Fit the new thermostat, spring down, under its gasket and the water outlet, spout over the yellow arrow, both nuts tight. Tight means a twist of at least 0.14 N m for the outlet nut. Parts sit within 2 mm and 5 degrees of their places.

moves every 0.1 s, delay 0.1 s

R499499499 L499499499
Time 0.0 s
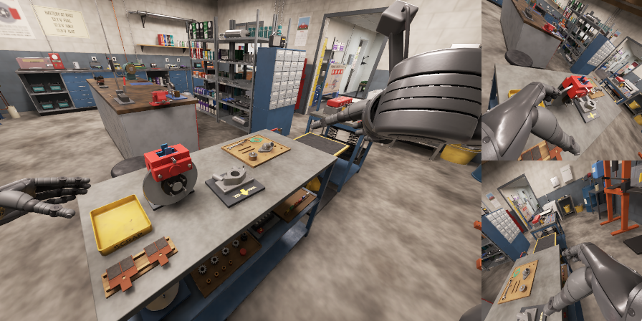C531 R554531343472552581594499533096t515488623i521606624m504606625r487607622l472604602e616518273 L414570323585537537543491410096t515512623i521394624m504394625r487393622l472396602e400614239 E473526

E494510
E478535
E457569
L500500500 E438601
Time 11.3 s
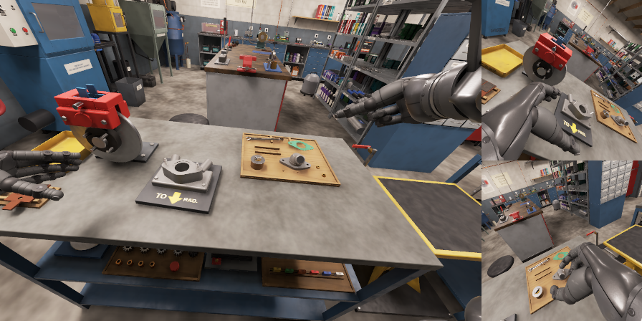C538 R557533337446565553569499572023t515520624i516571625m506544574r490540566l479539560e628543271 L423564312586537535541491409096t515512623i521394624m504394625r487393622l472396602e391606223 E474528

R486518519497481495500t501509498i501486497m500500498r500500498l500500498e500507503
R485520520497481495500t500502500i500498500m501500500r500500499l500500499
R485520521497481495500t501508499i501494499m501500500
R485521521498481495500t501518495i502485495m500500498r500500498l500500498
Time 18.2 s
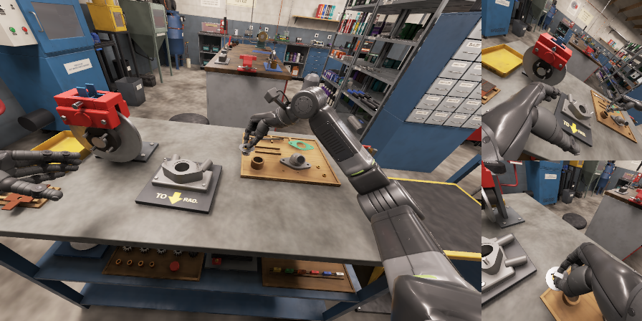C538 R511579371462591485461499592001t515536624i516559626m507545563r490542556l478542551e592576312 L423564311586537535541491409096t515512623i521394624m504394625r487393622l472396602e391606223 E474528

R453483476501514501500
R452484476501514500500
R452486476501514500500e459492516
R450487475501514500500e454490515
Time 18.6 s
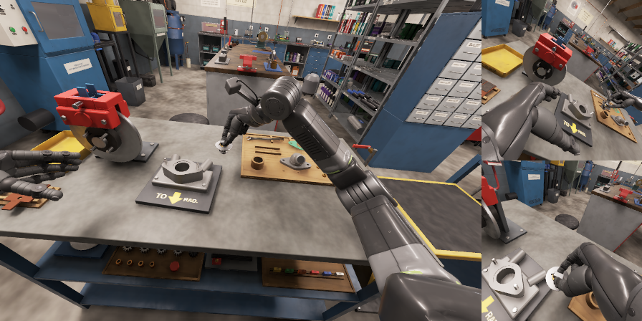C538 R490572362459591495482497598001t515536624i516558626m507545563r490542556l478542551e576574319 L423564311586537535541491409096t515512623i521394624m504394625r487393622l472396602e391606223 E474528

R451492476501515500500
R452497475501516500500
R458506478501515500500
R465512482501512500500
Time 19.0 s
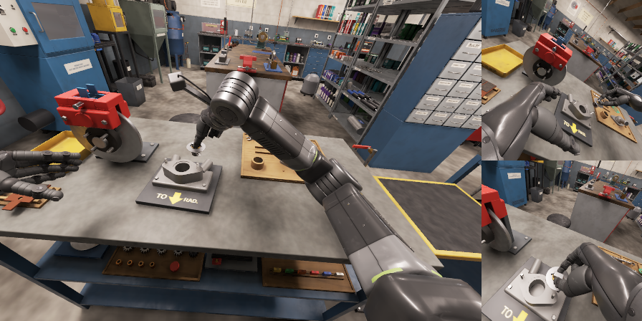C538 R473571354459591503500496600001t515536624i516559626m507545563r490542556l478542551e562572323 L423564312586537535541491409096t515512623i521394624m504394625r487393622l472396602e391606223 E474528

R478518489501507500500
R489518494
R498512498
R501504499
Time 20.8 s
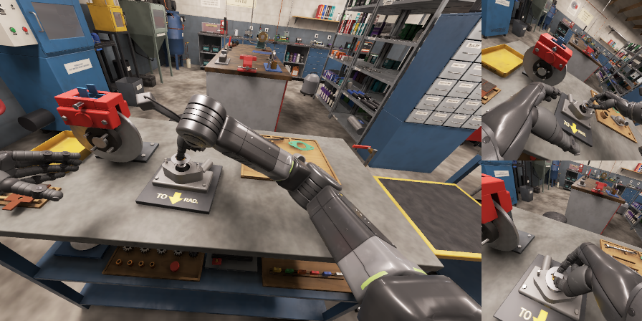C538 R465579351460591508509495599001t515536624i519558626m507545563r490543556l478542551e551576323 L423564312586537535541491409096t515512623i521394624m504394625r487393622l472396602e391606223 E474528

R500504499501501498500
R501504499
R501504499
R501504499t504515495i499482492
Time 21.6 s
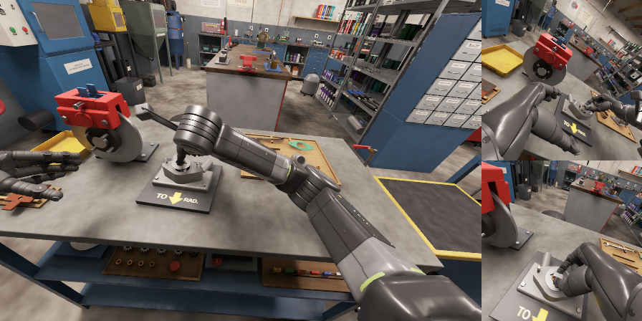C538 R465583351462592509509494599001t516535624i516557625m507545563r490543556l478542551e551577323 L423564312586537535541491409096t515512623i521394624m504394625r487393622l472396602e391606223 E474528

R501504500t503517494i503484494
R501505500
R501505500
R501505499
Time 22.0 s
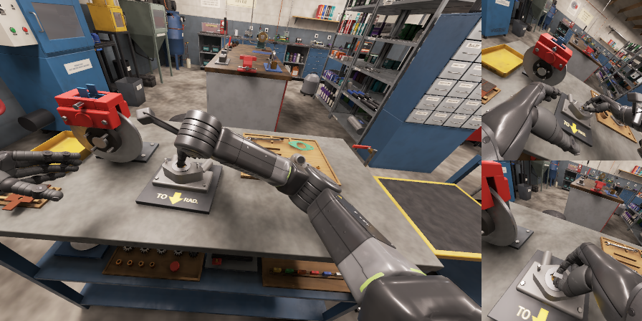C538 R465585351462592509509494599001t516535624i517557625m507545563r490543556l478542551e552578322 L423564312586537535541491409096t515512623i521394624m504394625r487393622l472396602e391606223 E474528

R501504499
R501503499
R501499499
hold
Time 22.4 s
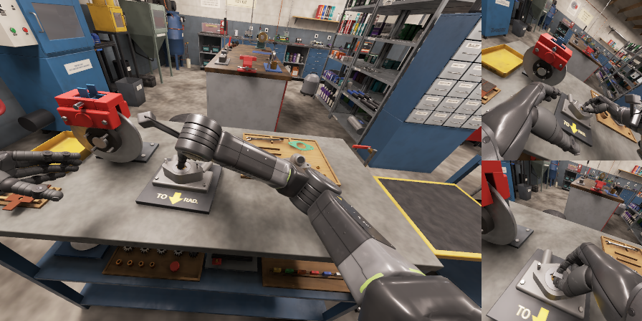C538 R465587351462592509510494599001t516535624i517557626m507545563r490543556l478542551e552579322 L423564312586537535541491409096t515512623i521394624m504394625r487393622l472396602e391606223 E474528

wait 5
R501499500
hold
R501500500
R500500500
hold
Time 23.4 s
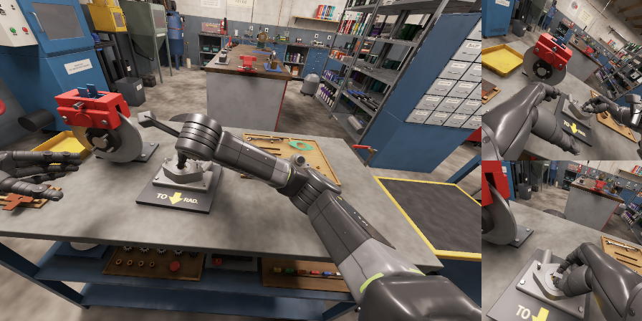C538 R465587351462592509509494599001t516535624i517557626m507545563r490543556l478542551e552579322 L423564312586537535541491409096t515512623i521394624m504394625r487393622l472396602e391606223 E474528

R499501499
R500501498
hold
R501500498
R502500498
R502500499
R502501500
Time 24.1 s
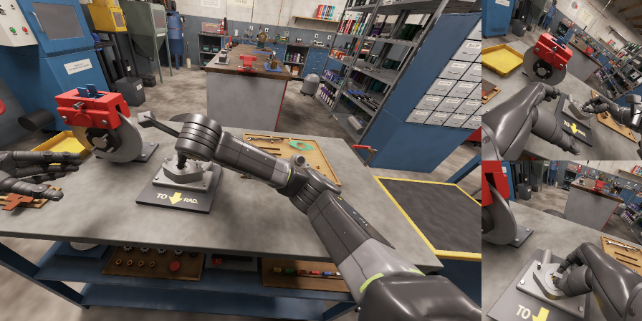C538 R465587351462592509510494599001t516535624i517557626m507545563r490543556l478542551e552579322 L423564312586537535541491409096t515512623i521394624m504394625r487393622l472396602e391606223 E474528

hold
R501500500
R500500500
hold
R500501499
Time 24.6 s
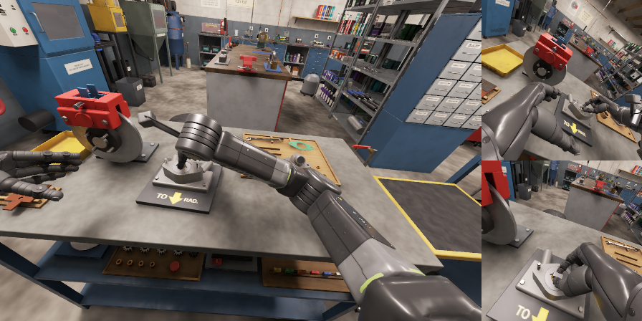C538 R465587351462592509510494599001t516535624i517557626m507545563r490543556l478542551e552579322 L423564312586537535541491409096t515512623i521394624m504394625r487393622l472396602e391606223 E474528

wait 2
R501499500t501511497i501489496
Rt500502499i500497499
Rt500499500i500501500
R501499499t500498500i500502500
Rt500498500i500502500
Rt500497500i500502500
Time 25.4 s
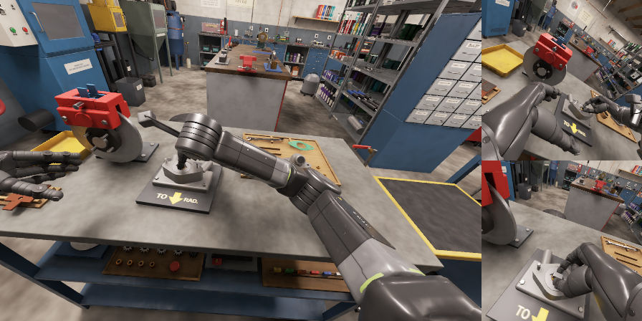C538 R465587351462592509509494599004t516533624i516559626m507545563r490543556l478542551e552579322 L423564312586537535541491409096t515512623i521394624m504394625r487393622l472396602e391606223 E474528

Rt500493500i500507500m500500502r500499502l500499501
Rt499490500i499508500m500497504r500500504l501497503
Rt499490500m500500505r500499504l501497504
Rt498492500m500500506r500498507l501498506
R500497499m500500506r500498505
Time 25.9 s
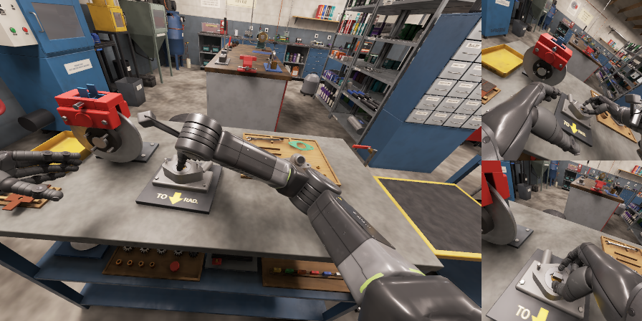C538 R465587351462592509510494599014t516526624i516567626m507543566r490542559l479540553e552579322 L423564312586537535541491409096t515512623i521394624m504394625r487393622l472396602e391606223 E474528

R500489499m499500505r500499504l500500503
R500479499m499499503r500500502l500500502
R501471499t500504500m500500502
R501473499t500505500r500500501l500500502
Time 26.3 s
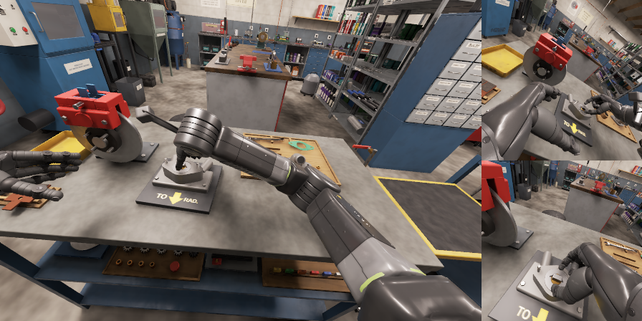C538 R465583351462592509510494599020t515521624i516568626m506543573r490540565l479539558e551577322 L423564312586537535541491409096t515512623i521394624m504394625r487393622l472396602e391606223 E474528

R501482499
hold
hold
hold
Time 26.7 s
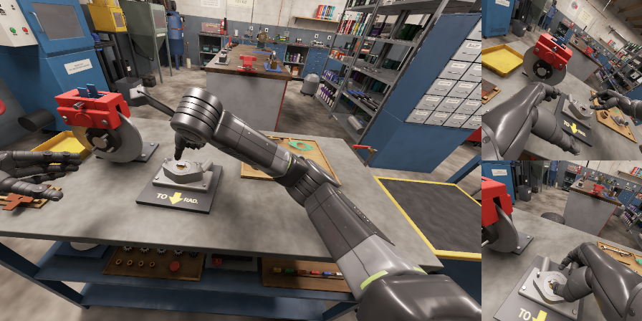C538 R465576351462592509509494599015t515526624i516568626m507543574r490540566l478539560e549574323 L423564312586537535541491409096t515512623i521394624m504394625r487393622l472396602e391606223 E474528

Ri499500500
Rt500495502i499507501
Rt500482502i499520501
Rt500470500i500531499
Rt500468498i500530497
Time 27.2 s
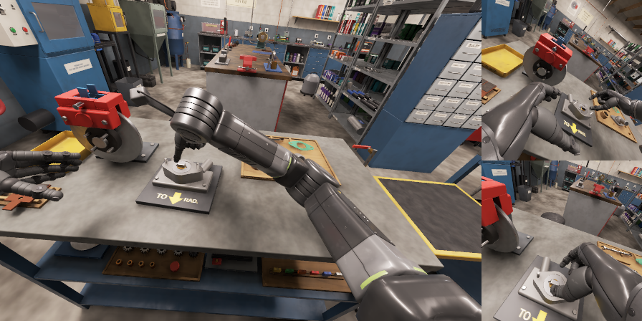C538 R465576351462592509509494599032t515515626i514581627m507543574r490540566l478539560e549574323 L423564312586537535541491409096t515512623i521394624m504394625r487393622l472396602e391606223 E474528

Rt500478497
hold
hold
hold
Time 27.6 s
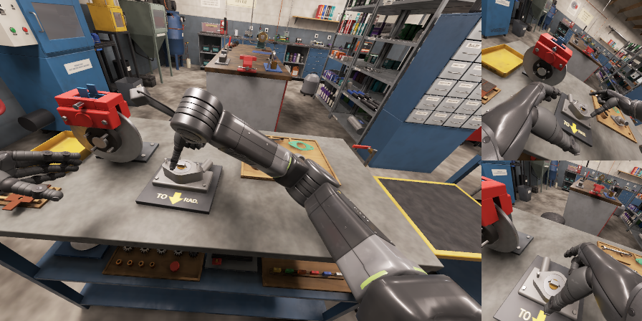C538 R465576351462592509509494599071t515488623i515605624m507543574r490540566l478539560e549574323 L423564312586537535541491409096t515512623i521394624m504394625r487393622l472396602e391606223 E474528

R513497507500498497500t500503501i500491502
R527495514500496495500t500509502i500486502
R540496521500496494500t500511501i500484497e534493501
R547500524500496494500t500512500i500488493
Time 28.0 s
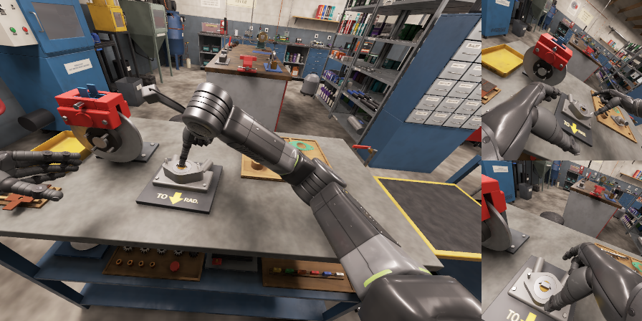C538 R472575354466594508506494600060t515494625i515594626m507543574r490540566l478539560e553573324 L423564312586537535541491409096t515512623i521394624m504394625r487393622l472396602e391606223 E474528

R551502527500497494500t500509497i500490486
R551504527500497495500t500509492i501489485
R550505526500497495500t501512485i502490490
R550505526500497495500t501510485i502490496
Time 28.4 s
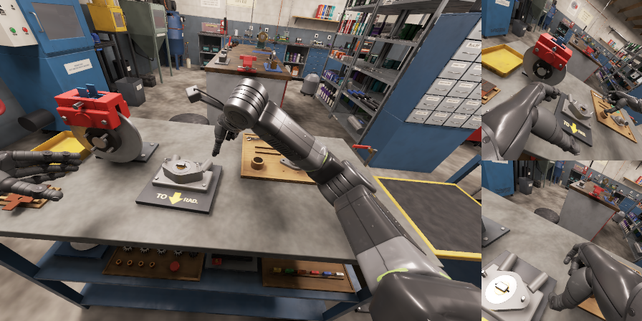C538 R491577364473596507501494600038t515508620i516578610m507543574r490540566l478539560e569572322 L423564312586537535541491409096t515512623i521394624m504394625r487393622l472396602e391606223 E474528

R551505526500497495500t501511489i501494499e538496489
R550506526500498495500t501511495i501495500
R550506526500498496500t501510499i500496500
R549506525501498496500t500503500
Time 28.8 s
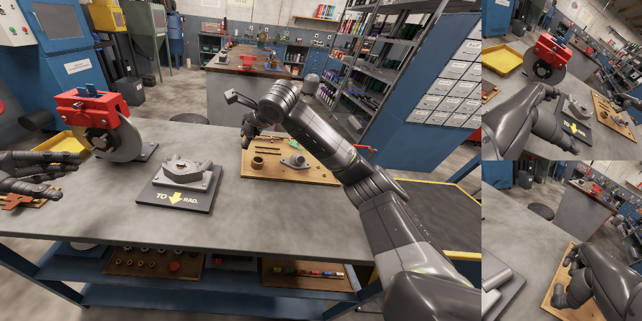C538 R511579375479598505497494600020t517522606i517569608m507543574r490540566l478539560e584571317 L423564312586537535541491409096t515512623i521394624m504394625r487393622l472396602e391606223 E474528

R550506526501497496500i500498500
R550507525501497495500t500500499
R550508526500498496500t500503500
R549507525501498496500t500501499i500498499
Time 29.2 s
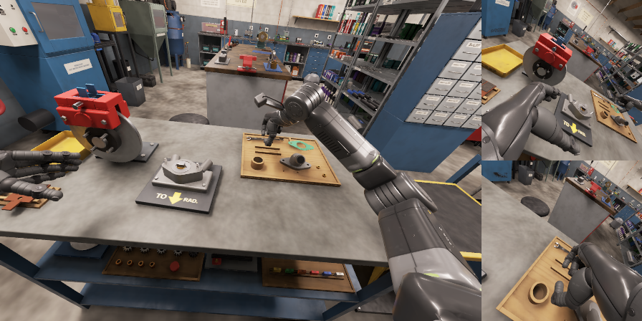C538 R533583386485599505492494600015t517525606i517567608m507543574r490540566l478539560e596570311 L423564312586537535541491409096t515512623i521394624m504394625r487393622l472396602e391606223 E474528

R549508526501498496500t500504499i501494498m500500498r500500498l501500498e515494491
R549508525501497495500t500501500i500499500m500500501r500499500l501500500
R549508525501497495500t501504499i501497499m500500499r500500499l500500499
R549509525501498495500t500500501i499503501m500500502r500500501l500500501
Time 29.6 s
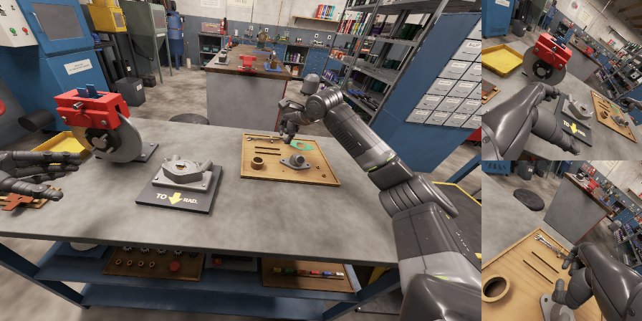C538 R551586395490599505489494599011t517527606i518564607m507543573r490540565l479539559e600569309 L423564312586537535541491409096t515512623i521394624m504394625r487393622l472396602e391606223 E474528

R549510525501498496500
R547510524501498496500i499503501
R544511523502497496500t500499500
R538511520502498496500
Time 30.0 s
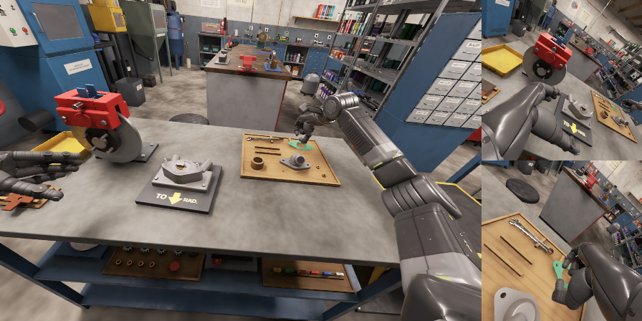C538 R570591405496600505485495599012t517528607i517566608m507543575r490540566l479539560e601568308 L423564312586537535541491409096t515512623i521394624m504394625r487393622l472396602e391606223 E474528

R530511515501499497500
R520510509
R509506504
R503502501501500499500
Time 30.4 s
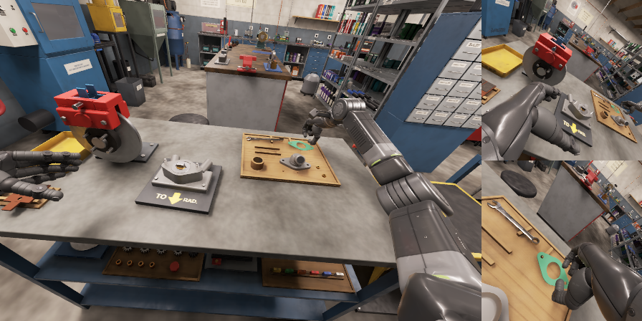C538 R581596411498600505483494598013t517527606i517566608m507543575r490540566l479539560e598568310 L423564312586537535541491409096t515512623i521394624m504394625r487393622l472396602e391606223 E474528

hold
hold
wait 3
R498497498
hold
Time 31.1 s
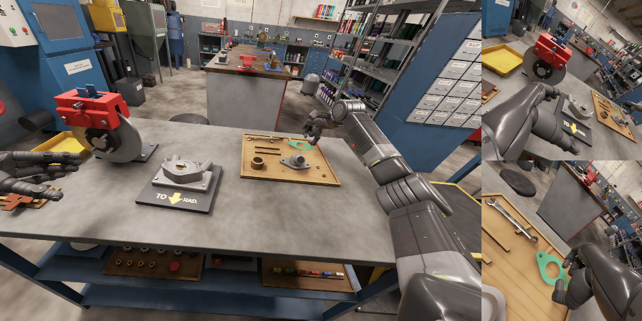C538 R582596411499600506483494598013t517527606i517566608m507543575r490540566l479539560e598568310 L423564312586537535541491409096t515512623i521394624m504394625r487393622l472396602e391606223 E474528

hold
hold
R500508497501501501500
R499518497503502501500
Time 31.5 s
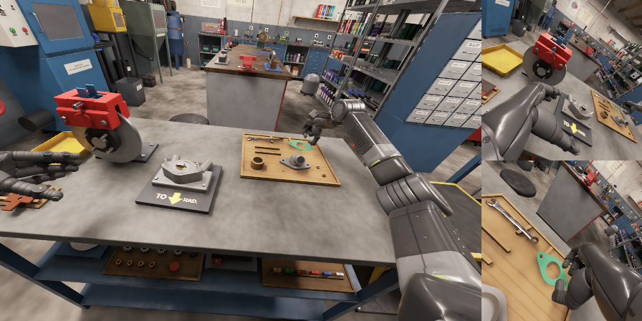C538 R581596411499600506483494598013t517527606i517566608m507543575r490540566l479539560e598568310 L423564312586537535541491409096t515512623i521394624m504394625r487393622l472396602e391606223 E474528

R499524497503502501500
R499523497
R500519498501501500500
R500514498
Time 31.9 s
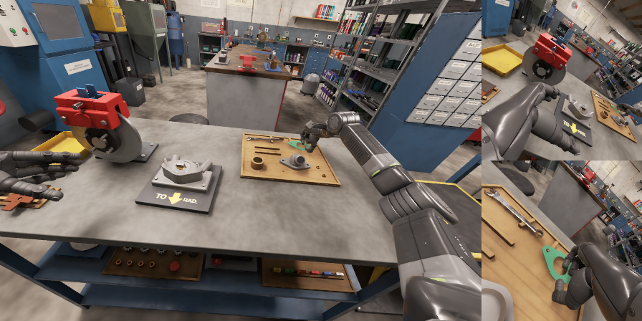C538 R581606410498600509485491599013t517527606i517566608m507543575r490540566l479539560e601572307 L423564312586537535541491409096t515512623i521394624m504394625r487393622l472396602e391606223 E474528

R499507499e501500499
R499502499
hold
hold
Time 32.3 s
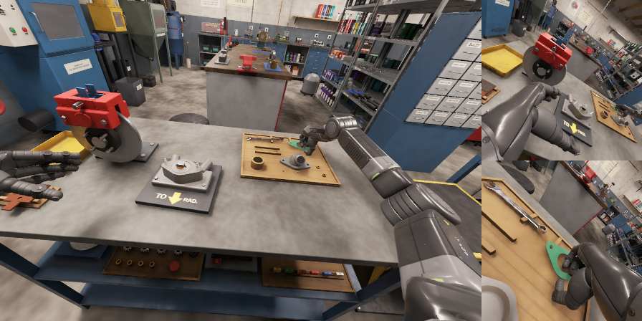C538 R581609410499600510486490599013t517527606i517566608m507543575r490540566l479539560e602573306 L423564312586537535541491409096t515512623i521394624m504394625r487393622l472396602e391606223 E474528

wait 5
R500499499t501505500i501495500
hold
Rt500504500i500495500
Rt500502500i500495500
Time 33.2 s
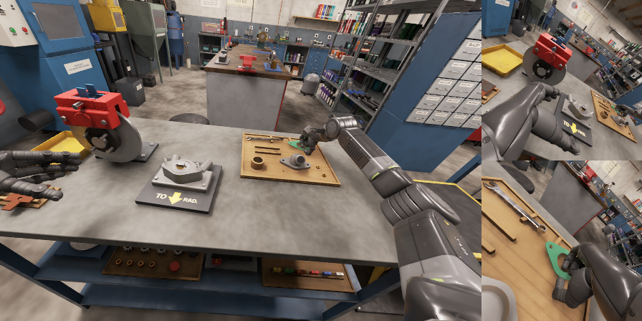C538 R581609410499600509486490599007t518531606i518562608m507543575r490540566l479539560e602573306 L423564312586537535541491409096t515512623i521394624m504394625r487393622l472396602e391606223 E474528

Ri501495500
Rt500502500i501495500
Rt500503500i501495500
Rt500504500i500495500
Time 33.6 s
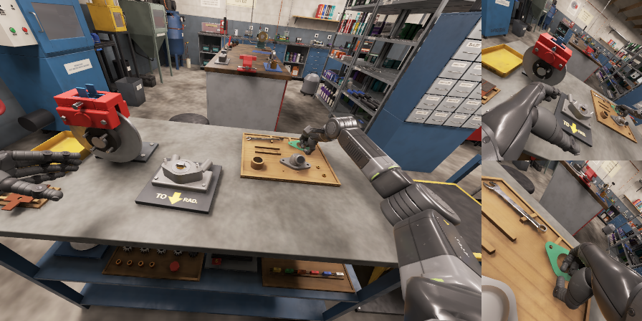C538 R581609410499600509486490599002t518533606i519557608m507543575r490540566l479539560e602573306 L423564312586537535541491409096t515512623i521394624m504394625r487393622l472396602e391606223 E474528

Rt500500499i500499499
Rt500503498i500497497m500500498r500500499l500500499
Rm500500497r500500497l500500498
Rt501504499i501496499m500500497l501500497
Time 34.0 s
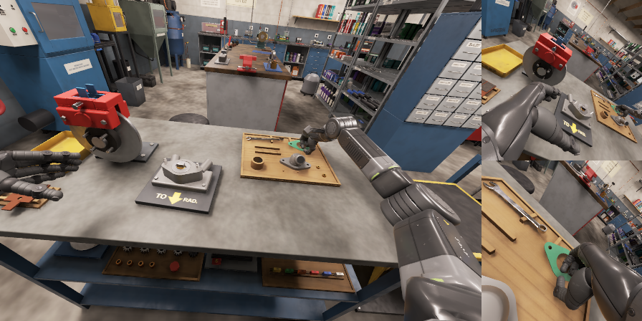C538 R581609410499600509486490599000t517534606i519555607m507543573r490540565l479539559e602573306 L423564312586537535541491409096t515512623i521394624m504394625r487393622l472396602e391606223 E474528

Rm500500497r500500497
Rm500500497r500501498l500501498
hold
hold
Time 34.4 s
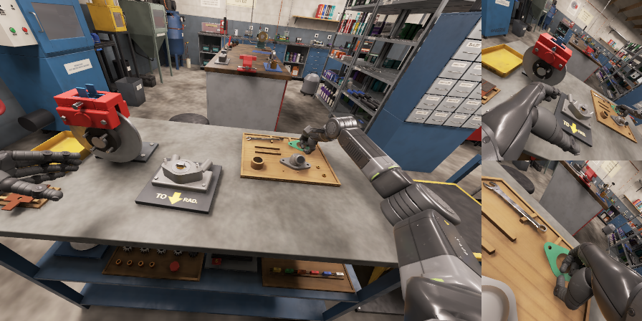C538 R581609410499600509486490599000t518534606i519555608m507543569r490541562l479540556e602573306 L423564312586537535541491409096t515512623i521394624m504394625r487393622l472396602e391606223 E474528

R499494498
R499489498
R500483499t500505498i500495498r500500499l500500499
R500480499t500504499m500500499
R500481499t500504499i500497499r500500499
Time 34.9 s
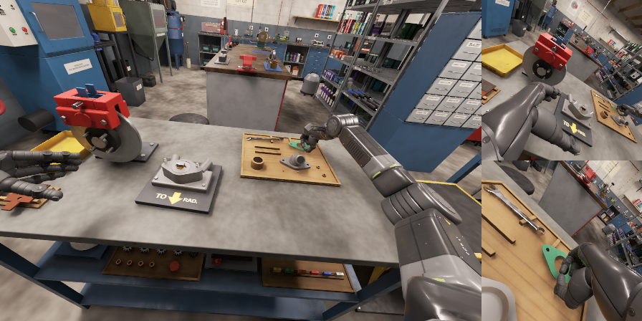C538 R581606410499600509486491599000t518537605i519551607m507543569r490541561l478540556e602572306 L423564312586537535541491409096t515512623i521394624m504394625r487393622l472396602e391606223 E474528

R499486499t500502501i500500501m499500505r500499505l501499504
Rt500503501
Rt500503501
Rt499500500
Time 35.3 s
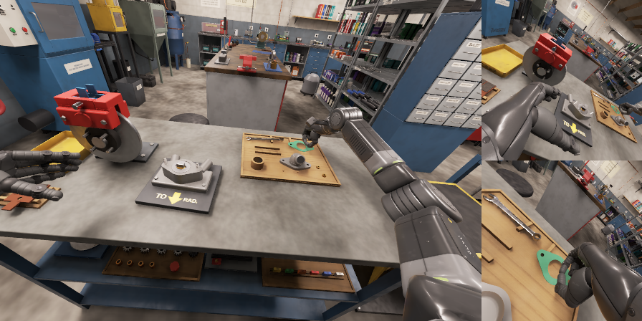C538 R581601410499600509486490599000t518539606i519552608m506543572r490540565l479539558e602570307 L423564312586537535541491409096t515512623i521394624m504394625r487393622l472396602e391606223 E474528

R500494498t500500499i500498499
R499482497499499500500t500496499i500503499
R499475496498498499500t500491501i499510500
R499485496498498499500t500489501i498514500
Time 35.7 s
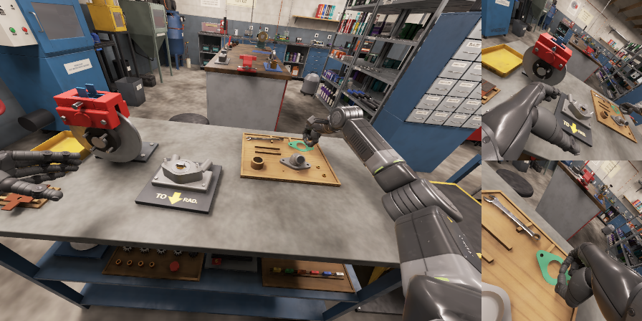C538 R581599410499600509486491599000t518539606i519552608m506543574r490540566l479539559e601570307 L423564312586537535541491409096t515512623i521394624m504394625r487393622l472396602e391606223 E474528

R499500496498498499500
Ri499506500
Rt500498499
hold
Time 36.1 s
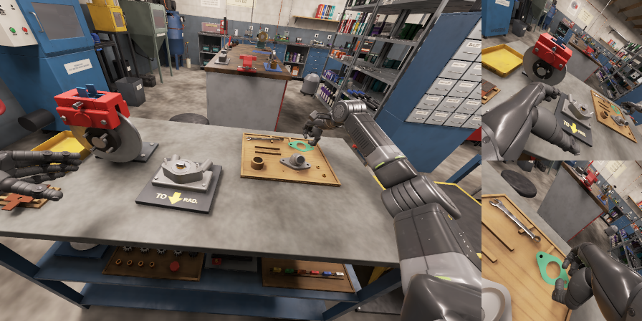C538 R581596409499600506483494598012t518528607i517566608m506543574r490540566l479539559e601568308 L423564312586537535541491409096t515512623i521394624m504394625r487393622l472396602e391606223 E474528

hold
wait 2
R500508499
R500518499
R500524499
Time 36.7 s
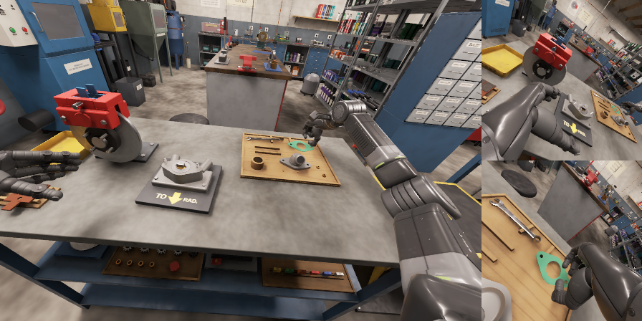C538 R581597409499600506483494598013t518527606i517567608m506543574r490540566l479539559e601569308 L423564312586537535541491409096t515512623i521394624m504394625r487393622l472396602e391606223 E474528

R500522499
R500518498
R500513498
R500507498
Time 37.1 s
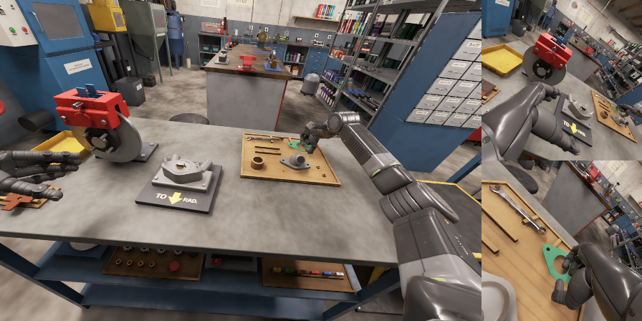C538 R581607409499600506483494598013t518527606i517567608m506543574r490540566l479539559e601572307 L423564312586537535541491409096t515512623i521394624m504394625r487393622l472396602e391606223 E474528

hold
R499499499
hold
hold
hold
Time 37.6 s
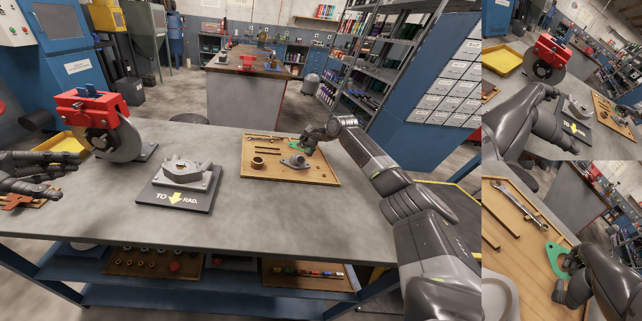C538 R581609409499600506483494598013t518527606i517567608m506543574r490540566l479539559e602573306 L423564312586537535541491409096t515512623i521394624m504394625r487393622l472396602e391606223 E474528

R500499499
R500500499
hold
R499500499
Rt500500501
hold
Rt500500501
hold
Rt500503501i500497500
Rt500505500i500495500
hold
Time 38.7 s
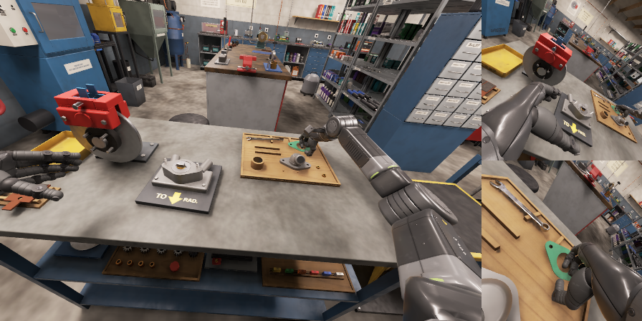C538 R581609409499600506483494598012t517527606i517566608m506543574r490540566l479539559e601573307 L423564312586537535541491409096t515512623i521394624m504394625r487393622l472396602e391606223 E474528

Ri501495500
Ri501495500
Ri501495500
Rt500502501i500495500
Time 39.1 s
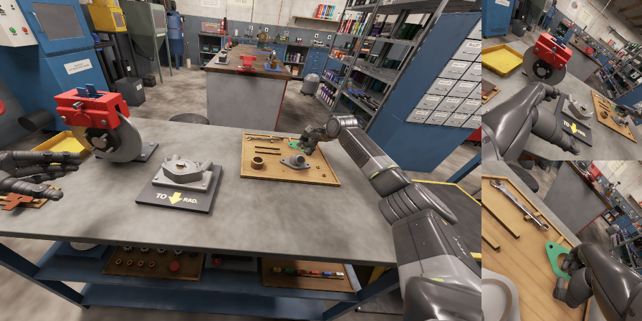C538 R581609409499600506483494598005t517532606i518560608m506543574r490540566l479539559e601573307 L423564312586537535541491409096t515512623i521394624m504394625r487393622l472396602e391606223 E474528

Rt500503501i500495500
Rt500504501i500495500
Rt501500500i500499499
Rt501503498i501496497m500500499r500500499
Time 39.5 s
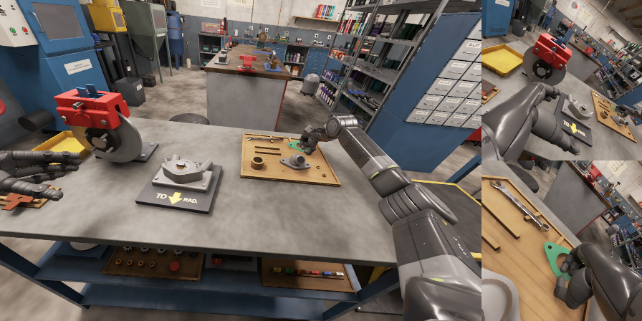C538 R581609409499600506483493598001t517534607i518556609m506543574r490540566l479539559e601573307 L423564312586537535541491409096t515512623i521394624m504394625r487393622l472396602e391606223 E474528

Rt501506496i501493495m500500497r500500497l500500498
Rt501508496i501492496
Ri502492496m500500497r500500497l501500497
Rt501509496i502491496m500500497r500500497
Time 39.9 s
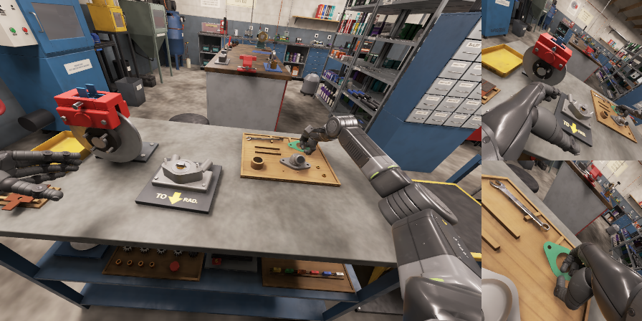C538 R581609409499600506483494598001t517534606i519556608m506543571r491540563l479539557e601573307 L423564312586537535541491409096t515512623i521394624m504394625r487393622l472396602e391606223 E474528

Rm500500497l501501497
Rm500500497r500500497
hold
R500496499t501509495m500500497r499500497l500500498
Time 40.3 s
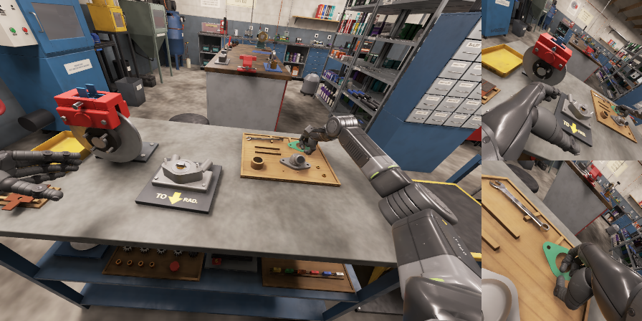C538 R581609409499600506483494598000t518534607i520555608m506543567r491540560l480540554e601573307 L423564312586537535541491409096t515512623i521394624m504394625r487393622l472396602e391606223 E474528

R500493498
R499488498
R499482498500500500500m500501498r500501499l500501499
R499480499
